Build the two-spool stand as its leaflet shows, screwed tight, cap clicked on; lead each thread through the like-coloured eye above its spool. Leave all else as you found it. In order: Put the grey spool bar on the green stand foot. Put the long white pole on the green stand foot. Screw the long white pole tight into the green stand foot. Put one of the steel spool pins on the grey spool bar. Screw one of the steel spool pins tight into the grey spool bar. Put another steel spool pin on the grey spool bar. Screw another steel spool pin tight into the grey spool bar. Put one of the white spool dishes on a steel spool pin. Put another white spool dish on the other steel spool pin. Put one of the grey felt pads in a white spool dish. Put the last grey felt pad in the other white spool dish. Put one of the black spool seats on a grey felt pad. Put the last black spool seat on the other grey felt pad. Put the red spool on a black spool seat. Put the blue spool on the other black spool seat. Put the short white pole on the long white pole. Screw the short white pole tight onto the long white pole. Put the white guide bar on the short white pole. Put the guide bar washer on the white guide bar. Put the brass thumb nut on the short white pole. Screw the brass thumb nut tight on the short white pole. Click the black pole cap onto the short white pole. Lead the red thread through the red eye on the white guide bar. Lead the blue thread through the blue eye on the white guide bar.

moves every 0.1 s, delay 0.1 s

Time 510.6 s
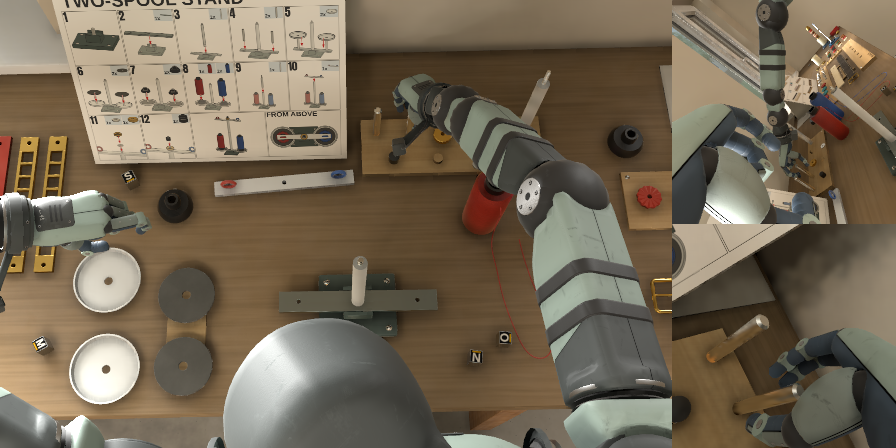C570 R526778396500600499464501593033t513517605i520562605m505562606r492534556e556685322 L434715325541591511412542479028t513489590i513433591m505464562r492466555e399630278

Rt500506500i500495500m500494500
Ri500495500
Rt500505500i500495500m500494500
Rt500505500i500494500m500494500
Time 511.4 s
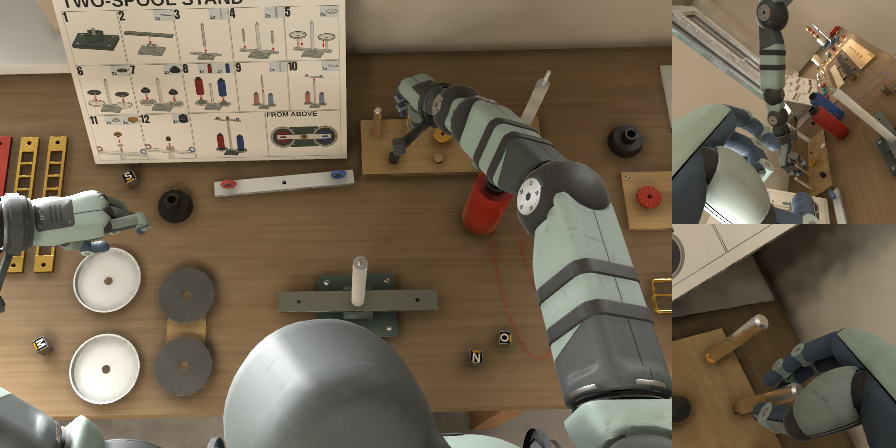C570 R526778396500600499464501593011t513527605i520551606m505550606r492534556e556685322 L434715325541591511412542479028t513489590i513433591m505464562r492466555e399630278

Rt500505500i500494500
Rt500500499i500494500m500499499
Rt500505498i499498499m500496498r500500499
Rt500511497i499497498m499494497r500500498
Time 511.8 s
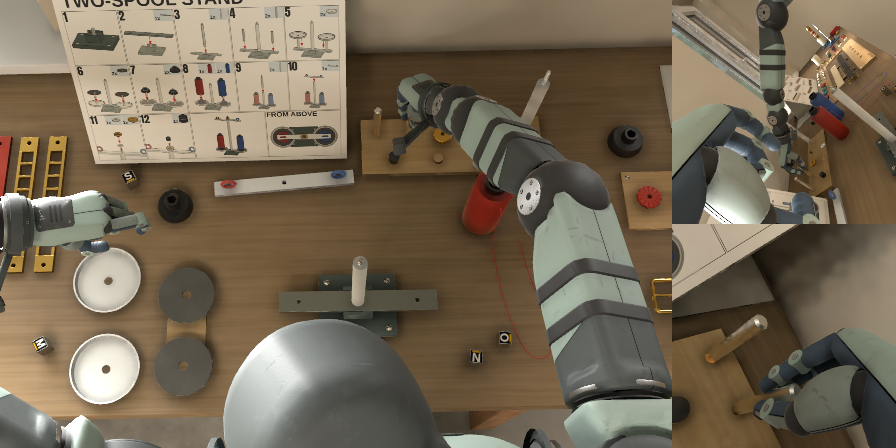C570 R526778396500600499464501593006t513528605i521545606m505548606r492534556e556685322 L434715325541591511412542479028t513489590i513433591m505464562r492466555e399630278

Rt501512496i499498497r500500497
hold
Rr500500498
Rt500509498i499498499m500493497r500500498
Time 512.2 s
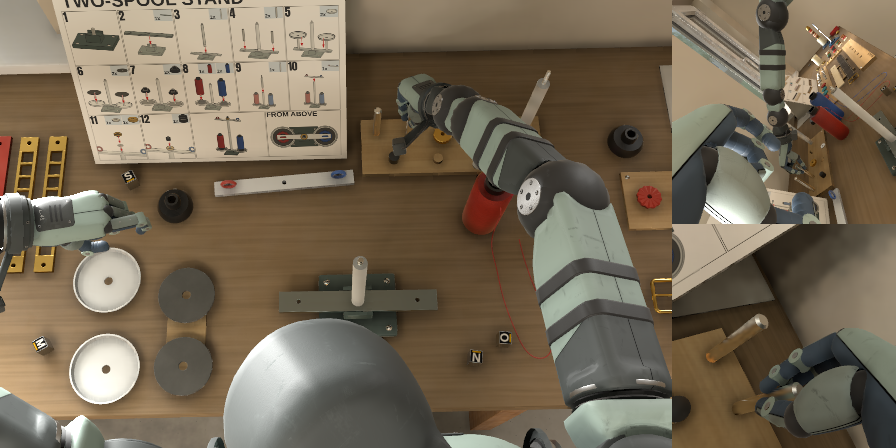C570 R527778396500600499464501593003t514531604i520545605m505547606r492534553e556685322 L434715325541591511412542479028t513489590i513433591m505464562r492466555e399630278

Rt499508498i499497499r500500498
hold
Rr500500498
hold
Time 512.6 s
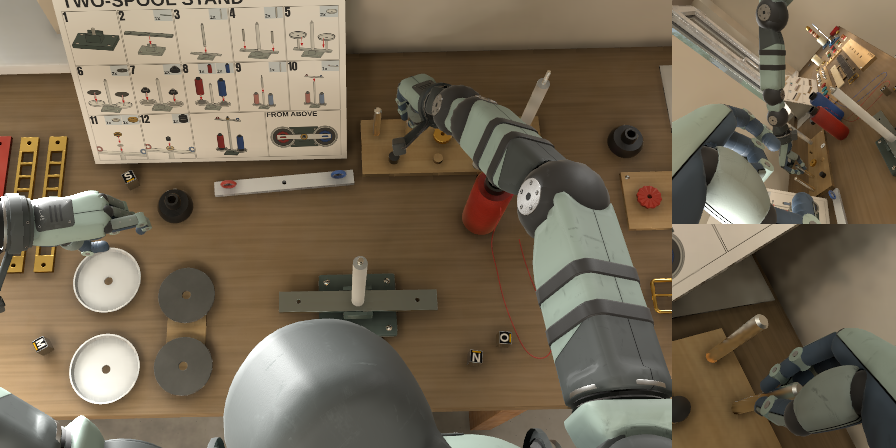C570 R526778396500600499464501593003t514531605i520545605m505547606r492534550e556685322 L434715325541591511412542479028t513489590i513433591m505464562r492466555e399630278

hold
Rt498508497r500501498
hold
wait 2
Rr500501499
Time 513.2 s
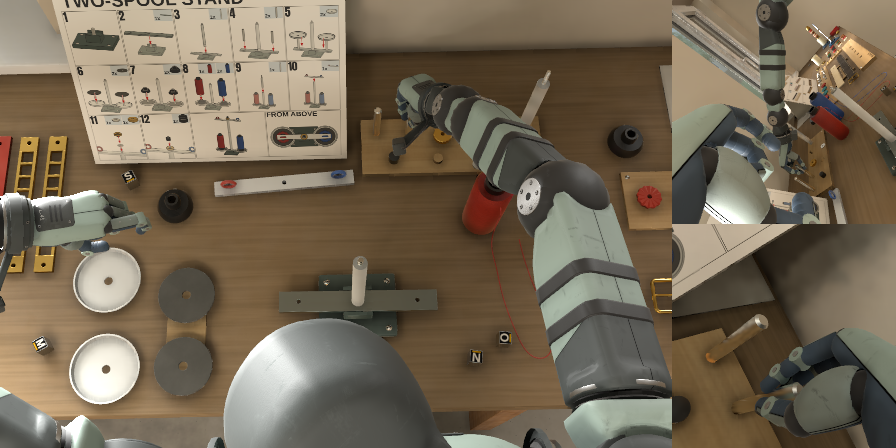C570 R526778396500600499464501593003t513530604i520545605m505547606r492535548e556685322 L434715325541591511412542479028t513489590i513433591m505464562r492466555e399630278

hold
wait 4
R501490498
R501481497500499500500
R501478487500495500500
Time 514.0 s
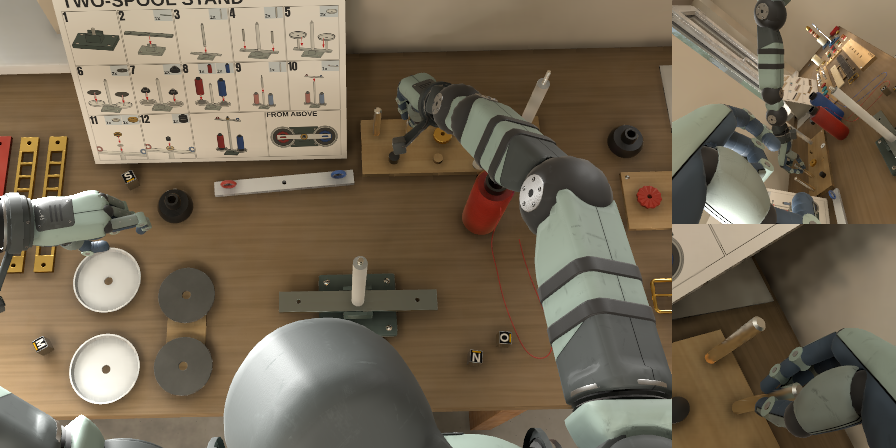C570 R527776396500600499464501593003t513530604i520545605m505547606r492536547e556683322 L434715325541591511412542479028t513489590i513433591m505464562r492466555e399630278

R501481474500491500500t498508497i499498500m500492496
R502486462500486500500t498510497
R501491454500483501500t498511496i499497499m500491495e523473499
R501495450500482500500t498512496i499496498
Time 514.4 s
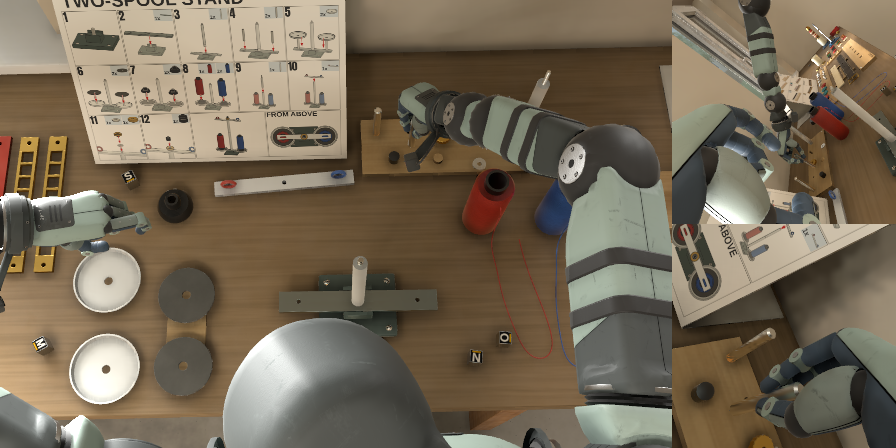C570 R527769385500600499450501586003t513530604i520545605m505547606r492536547e562669323 L434715325541591511412542479028t513489590i513433591m505464562r492466555e399630278

R500495450500482500500
R500495450500481500500
R501495450499481500500t499512496i500497499
R501495451499482500500
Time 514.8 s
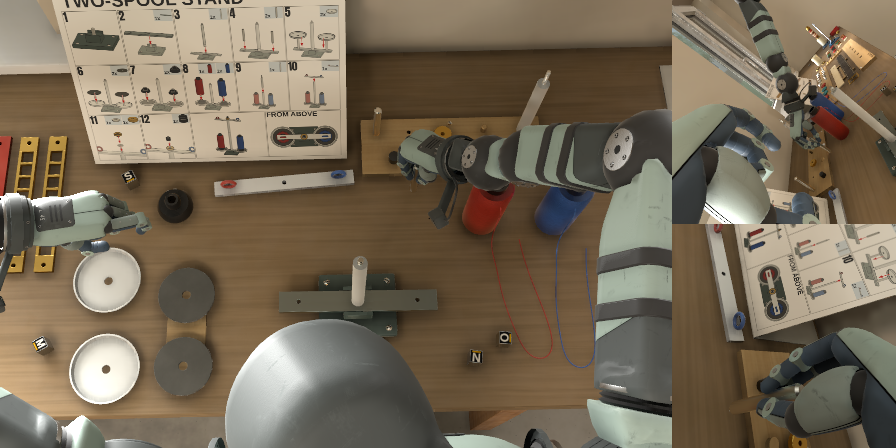C570 R527767364500600499428501570003t512530604i519544605m505548606r492536547e570659322 L434715325541591511412542479028t513489590i513433591m505464562r492466555e399630278

R502494451500482500500
R501495450500482500500
R501495450500482500500e510492496
R501495451499482500500e507495497
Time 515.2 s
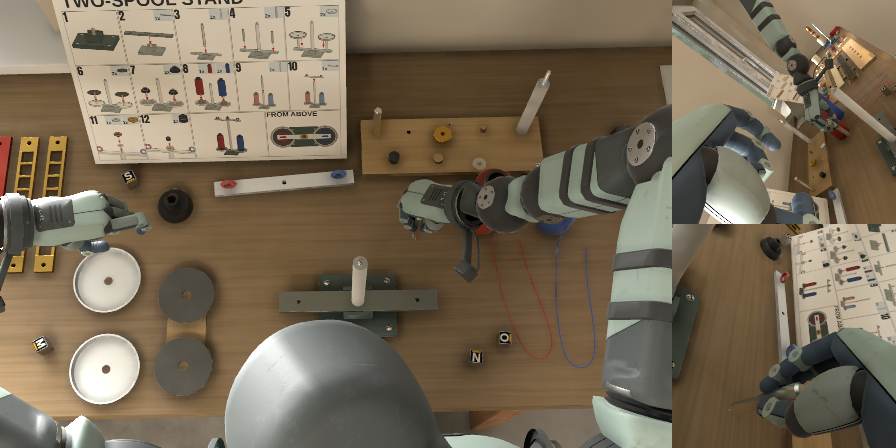C570 R527765343501600499413501549003t512531604i520544605m505548606r492536547e573653320 L434715325541591511412542479028t513489590i513433591m505464562r492466555e399630278

R501495453499482501500
R501499461500485500500
R501503470500489500500
R501509483500494500500
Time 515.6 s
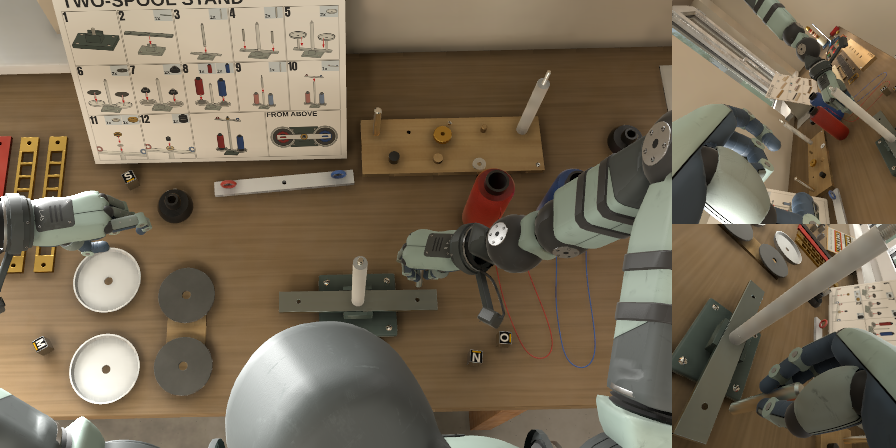C570 R527764324501600500403501525003t512531604i520544605m505548606r492536547e575651319 L434715325541591511412542479028t513489590i513433591m505464562r492466555e399630278

R501513493t500512496i499498500m499489495
R501509499
R501503499
hold
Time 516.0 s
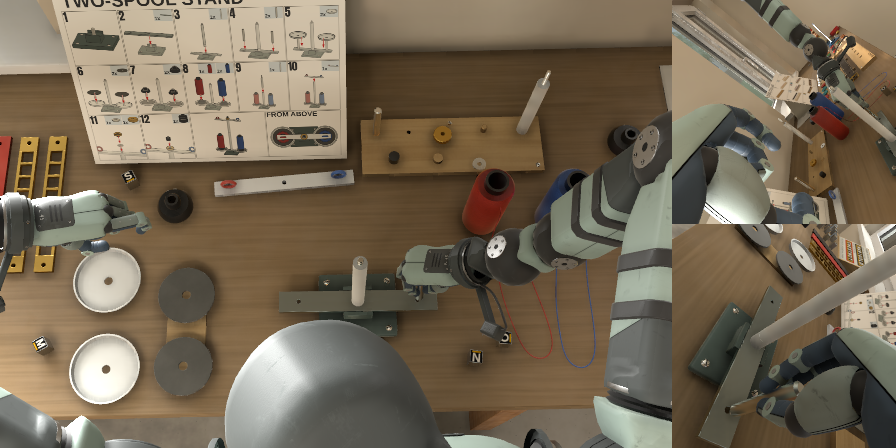C570 R527768323501600499403501524003t512531604i520544605m505547606r492536547e575655320 L434715325541591511412542479028t513489590i513433591m505464562r492466555e399630278

hold
hold
R499499499
R498499499
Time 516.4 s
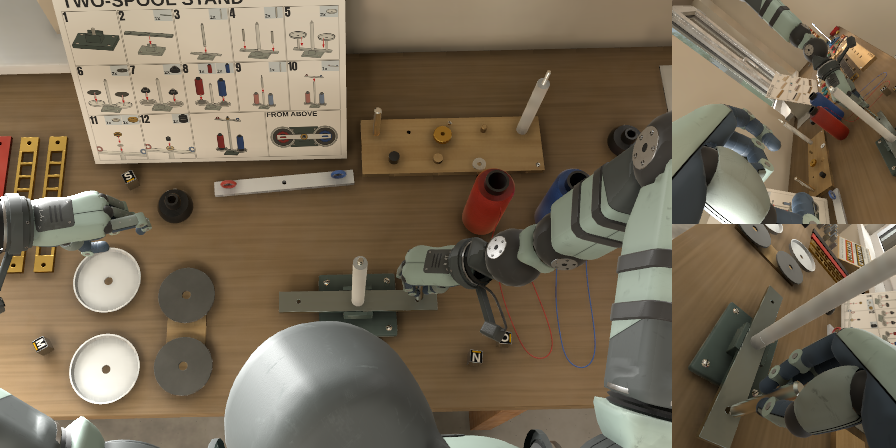C570 R527768322501600499403501524003t512531604i520544605m505547606r492536547e575655320 L434715325541591511412542479028t513489590i513433591m505464562r492466555e399630278

R499501499
hold
R501502499
R501502499
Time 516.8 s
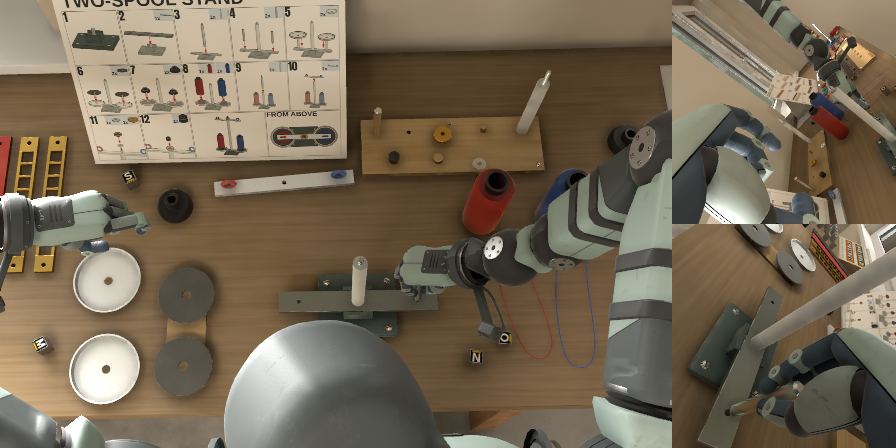C570 R526768322501600499403501524003t512531604i520544605m505547606r492536547e575655320 L434715325541591511412542479028t513489590i513433591m505464562r492466555e399630278

R501503498
R501502498
R501502499
R501502500
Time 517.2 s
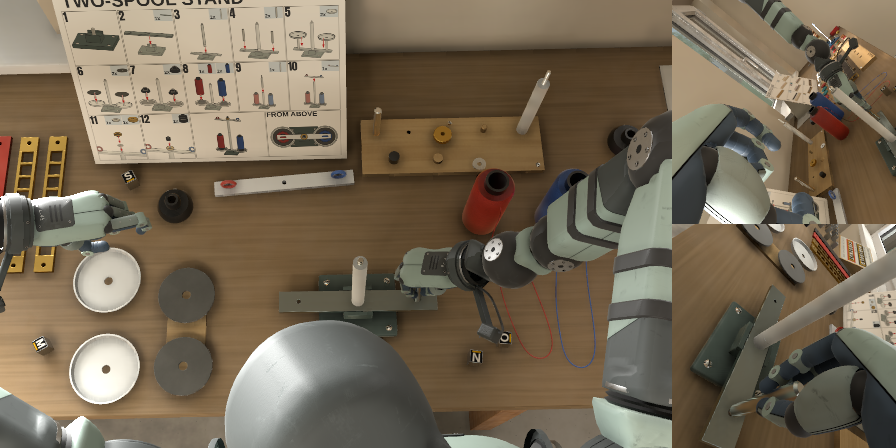C570 R526770322501600499403501524003t512531604i520544605m505547606r492536547e574657321 L434715325541591511412542479028t513489590i513433591m505464562r492466555e399630278

R501502499
R500502499
R501499499
hold
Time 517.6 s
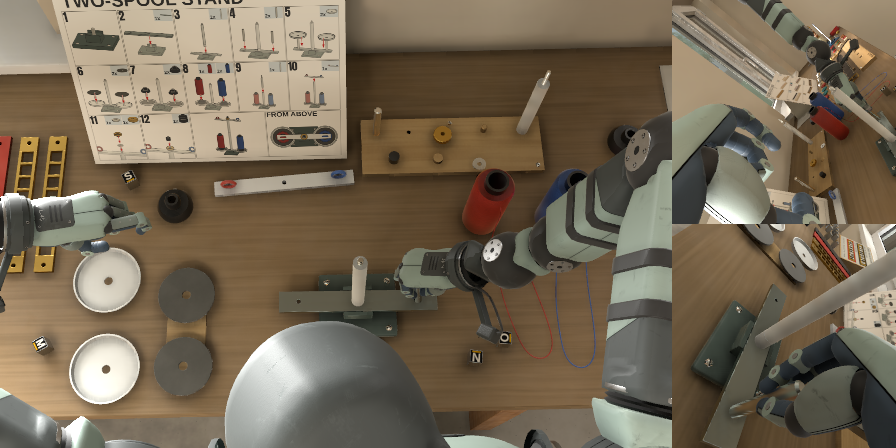C570 R526771322501600499403501524003t512531604i520544605m505547606r492536547e574657321 L434715325541591511412542479028t513489590i513433591m505464562r492466555e399630278

hold
hold
hold
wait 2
R500499500500505501500t500515495i499498498
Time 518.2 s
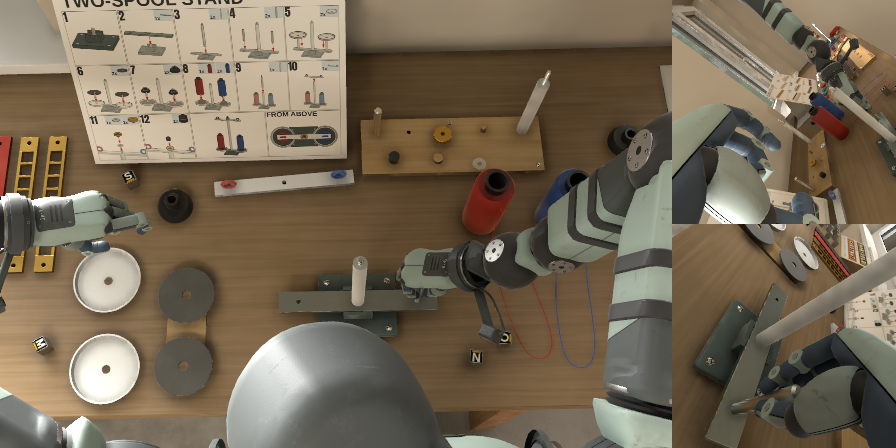C570 R527770322501600499403501524003t513529605i520544605m505546606r492536547e575657321 L434715325541591511412542479028t513489590i513433591m505464562r492466555e399630278

R501499501500514501500
R501499501500530500500
R501499501500543500500t499516494
R501499500500544500500
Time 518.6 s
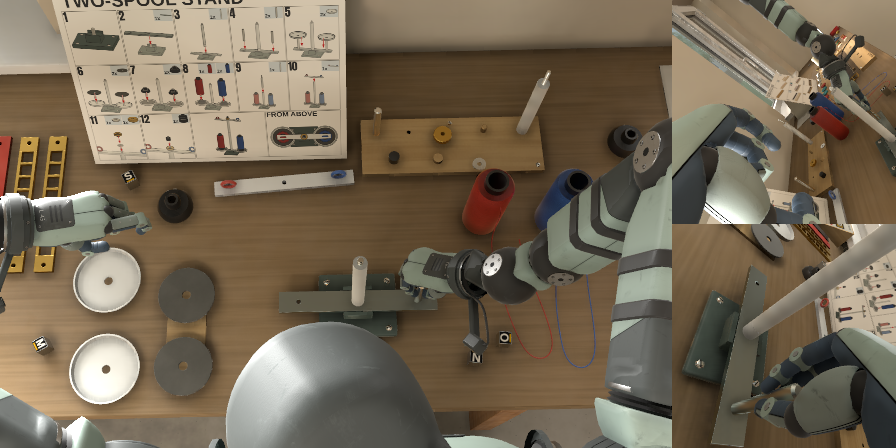C570 R527770322501600499414501552003t513529605i520545604m505546606r492536547e576658321 L434715325541591511412542479028t513489590i513433591m505464562r492466555e399630278

R501500500500539500500
R500500499500535500500
R501500499500530500500
R501500499500526500500
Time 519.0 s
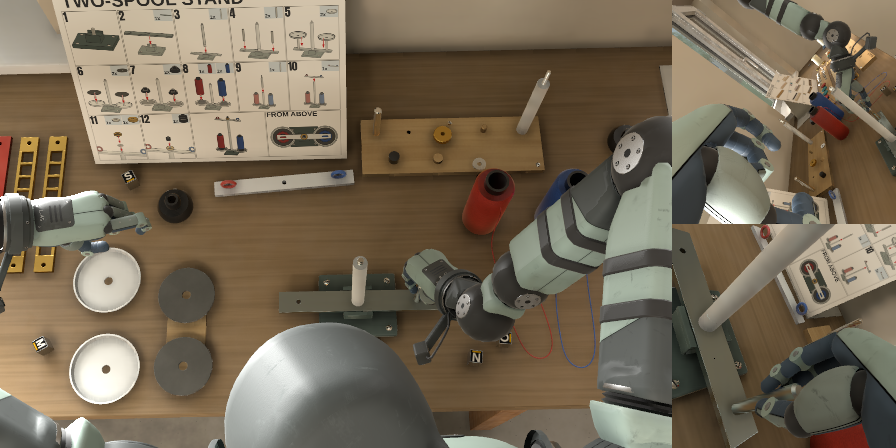C570 R527771322500600499455501589003t513530605i520545604m504546606r492536547e573661322 L434715325541591511412542479028t513489590i513433591m505464562r492466555e399630278

R501500499499524500500e476515504
R501500499499523499500
R500500499500519499500t499507498i500498500m500495498
R500500499501511499500t500499500i500499500m500499500
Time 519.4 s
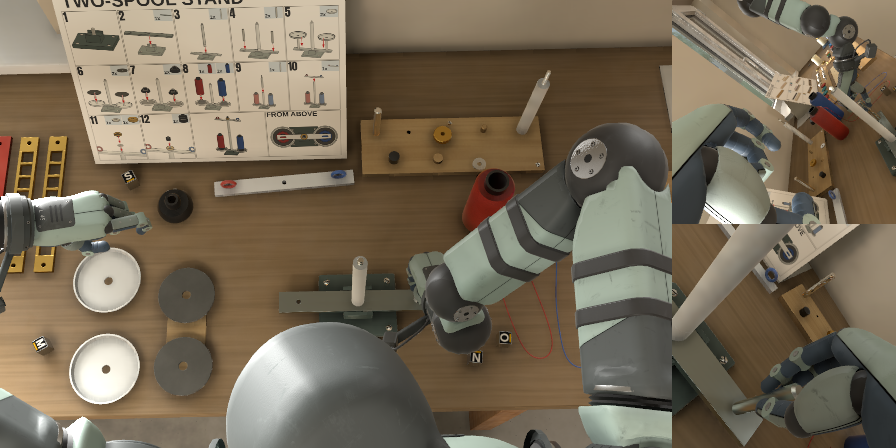C570 R527770323500600498487502599003t512530604i520545604m504547606r492536547e564668323 L434715325541591511412542479028t513489590i513433591m505464562r492466555e399630278

R501500499i500501500m500501500
R502500499500500500500t501500500i500502500
R502501498499494500500t501500500m500501500
R502501498499485499500i500502500m500501500
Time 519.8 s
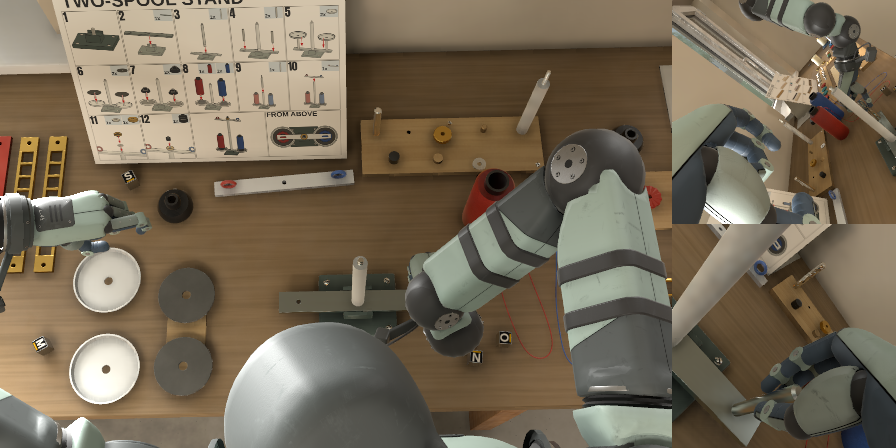C570 R527771323500600499490501599007t512527605i520546605m504548606r492536547e561670323 L434715325541591511412542479028t513489590i513433591m505464562r492466555e399630278

R501500498500479500500t500496499i500505500m500505499
R501499499500478500500t500494500i501509501m500510499r500499504e530483496
R501498499500477500500i500508500m500507499e526488496
R501499499500473501500t500498500i500505500m501504500r500499505e521488496
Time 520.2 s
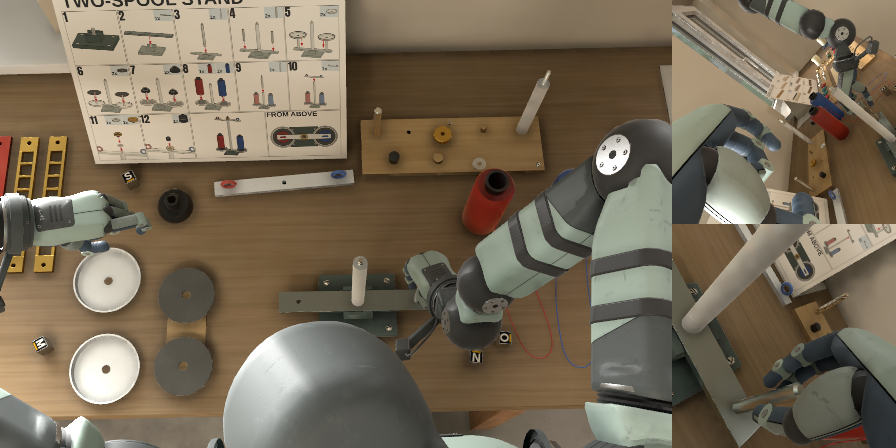C570 R527771322501600498460502592019t512523605i520554605m504556605r492535550e572663322 L434715325541591511412542479028t513489590i513433591m505464562r492466555e399629279

R501499500500467501500r500499504
R500499500500462501500r500499504
R500498500500456501500
R501500499500450501500
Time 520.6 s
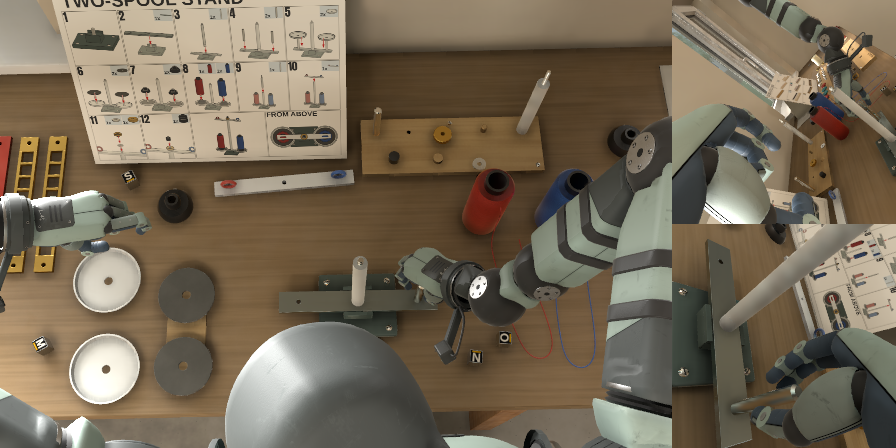C570 R527771322501600498424502565020t513523604i520555605m505557605r492534554e575660321 L434715325541591511412542479028t513489590i513433591m505464562r492466555e399630278

R501500499500446501500
R501500499500445501500e483497503
R501499499500445501500
R500499498500445500500
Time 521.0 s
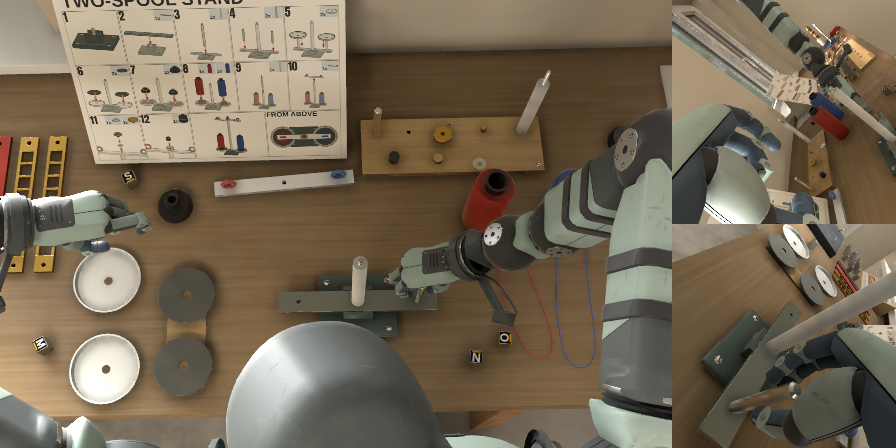C570 R527771323500600499400500493020t513523604i520555605m505557605r492534555e572657321 L434715325541591511412542479028t513489590i513433591m505464562r492466555e399630278

R501500498500446500500i500501501
R500500498499445500500t500501500m500499500
R501500497499445500500t500504500i500497500m500495500
R501500497500447500500t500505500i500494500m500495500
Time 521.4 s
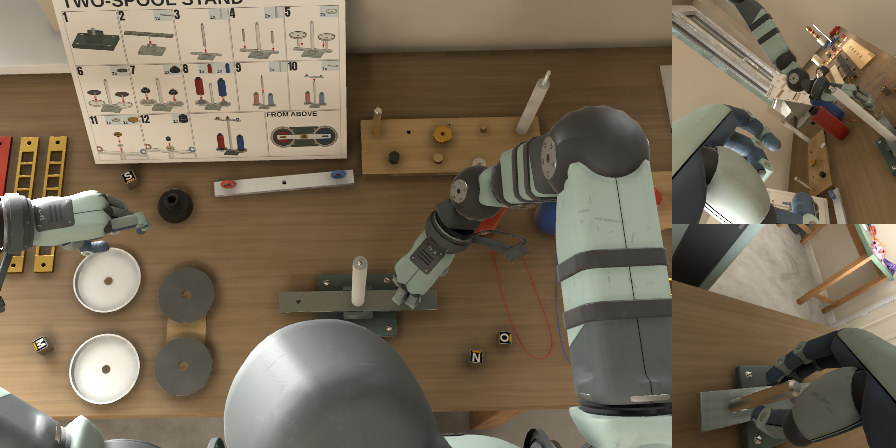C570 R527771323500600499436499423020t513523604i520556606m505556605r492534555e556658322 L434715325541591511412542479028t513489590i513433591m505464562r492466555e399630278

R501499498500465500500i500494500m500494500
R501499499500486500500t500504500i500495500m500494500
R502500499t500504500i500494500m500494500
R502500498500500500500t500505500i500494500m500494500
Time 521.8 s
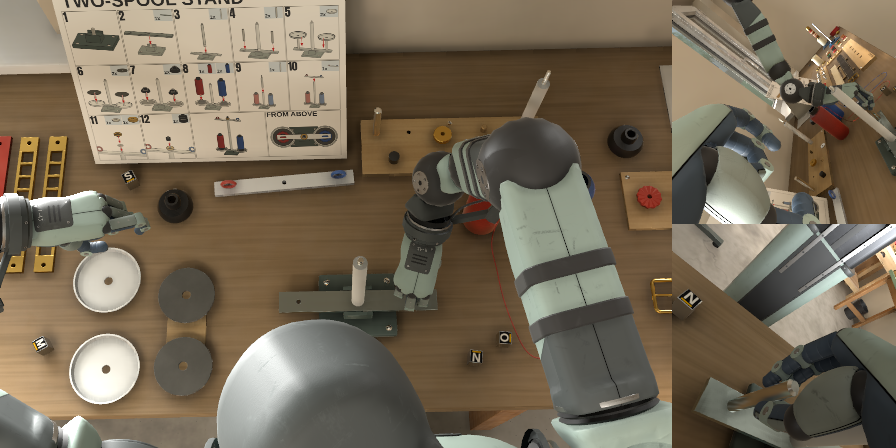C570 R527770323500600499473499404009t513528605i520550606m505549606r492534555e542660321 L434715325541591511412542479028t513489590i513433591m505464562r492466555e399630278

Rt500499500i500498500m500494500
Rt501505499i499497499m500498499
R500500499500500500500t502511496i499495497m499497497r500500498
Rt502513496
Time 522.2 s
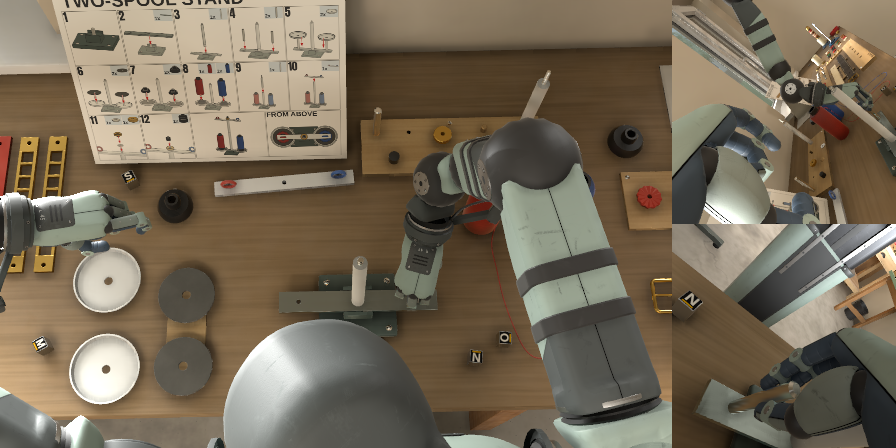C570 R527770323500600499473499404005t512528605i520547606m506545606r492534555e541660321 L434715325541591511412542479028t513489590i513433591m505464562r492466555e399630278

Ri499495498r500500497
R502499498500504500500t502513496i498492498m500498500
R502499498501511500500t502513496m500498500r500500498
R503499498501527500500t503515495i497490497m500497499r500500498
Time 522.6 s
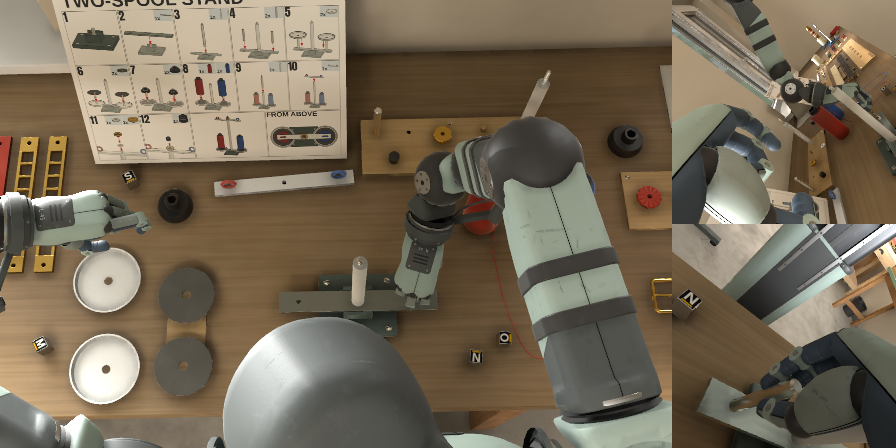C570 R527771323500600499469499405002t512530604i521547606m505543604r492534552e542660321 L434715325541591511412542479028t513489590i513433591m505464562r492466555e399630278

R502499498500542500500r500500498
R502499499500551500500r500500498
R502499499500553500500i498491496r500500498e547496501
R502499498500553500500
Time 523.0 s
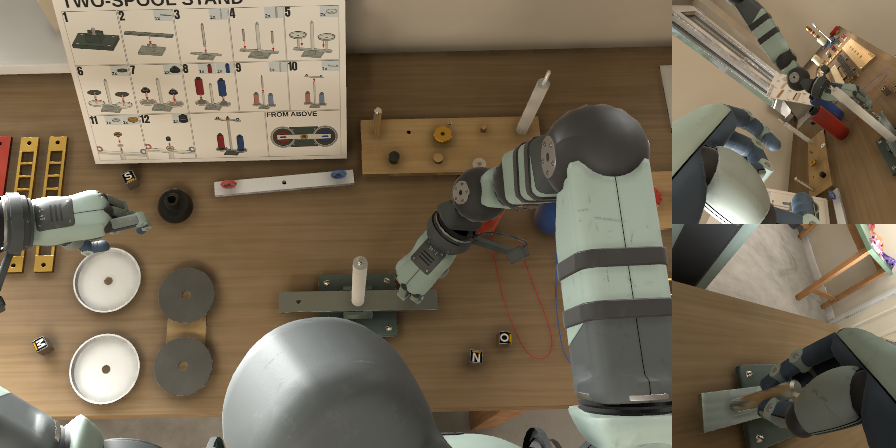C570 R527771323501600499420500439002t511531604i520547606m505543604r492534550e556658322 L434715325541591511412542479028t513489590i513433591m505464562r492466555e399630278

R501499498500553500500
R501499498500553500500r500501499
R501499499500553500500
R501499499500553500500
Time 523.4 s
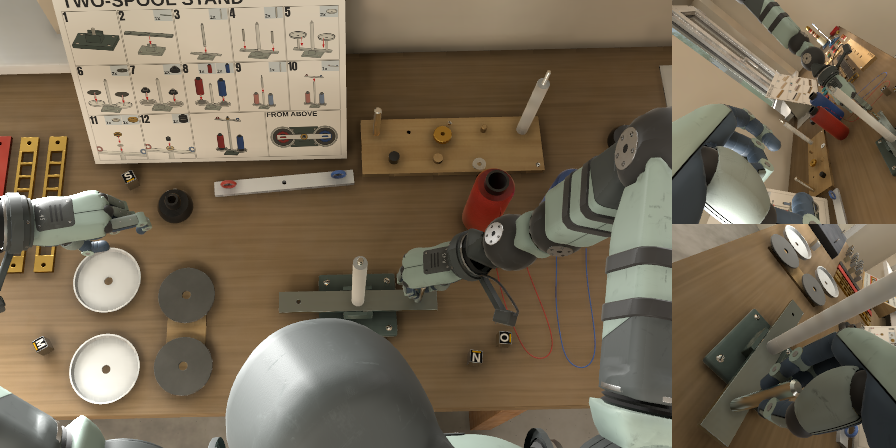C570 R527771323501600499402501521002t511531604i520547606m505543604r492534548e574657321 L434715325541591511412542479028t513489590i513433591m505464562r492466555e399630278

R501499498500553500500
R501499498500548500500t505514495i497490496r500501499e502510501
R500499499500541500500
R500499498501536500500
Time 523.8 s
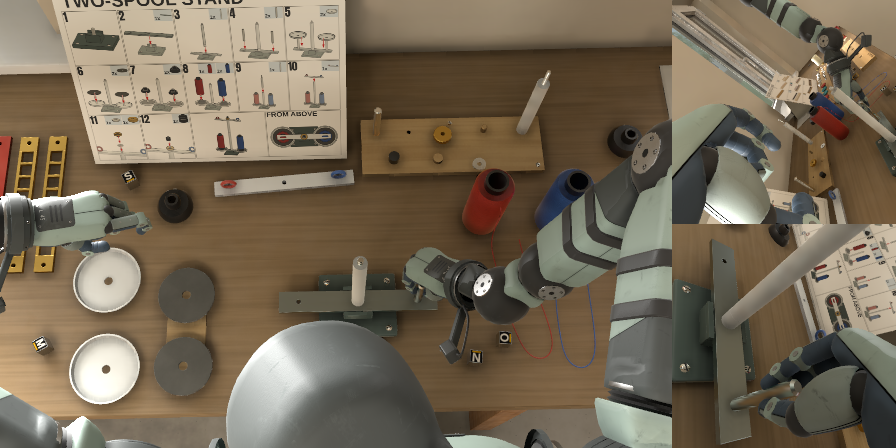C570 R528771323501600498438502578002t511531604i520548606m505543604r492535547e575661321 L434715325541591511412542479028t513489590i513433591m505464562r492466555e399630278

R500499498501531500500
R500500498500526500500
R500500499500524500500i498488496m500498500e479518505
R500500499500523500500e473521504
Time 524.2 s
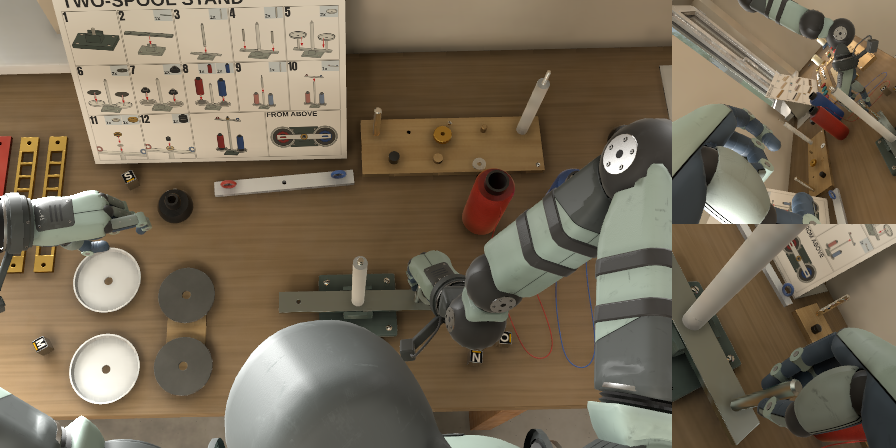C570 R528771322501600498474502596002t512531604i520548606m505543604r492536547e568666323 L434715325541591511412542479028t513489590i513433591m505464562r492466555e399630278

R500499499501521500500t503509497i499492497m500499500
R500499499501513500500t501502499i499498499m500500499
Rt500499500i499501500
Ri499501500m500501499
